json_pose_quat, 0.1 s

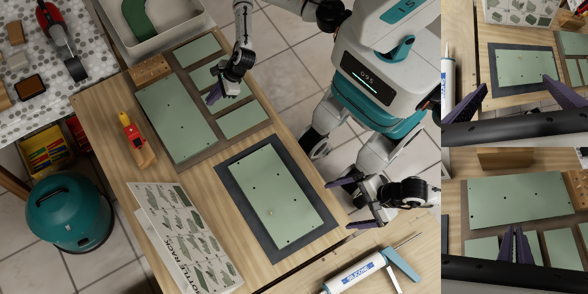R 471 -384 103, 44 -24 -86, -47 -88 0, 6. L 455 211 231, 36 -44 -82, -19 -90 40, 128. Base. Camera 937 314 1628, -22 -32 -92, -75 66 -5
{"right": {"position": [0.471, -0.384, 0.103], "rotation": [0.065, 0.936, -0.236, 0.254], "gripper": 0.006}, "left": {"position": [0.455, 0.211, 0.231], "rotation": [0.222, 0.953, -0.053, 0.200], "gripper": 0.128}, "base": [0.000, 0.000, 0.000]}

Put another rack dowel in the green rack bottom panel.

{"right": {"position": [0.470, -0.319, 0.100], "rotation": [0.046, 0.949, -0.179, 0.254], "gripper": 0.000}, "left": {"position": [0.456, 0.211, 0.232]}}
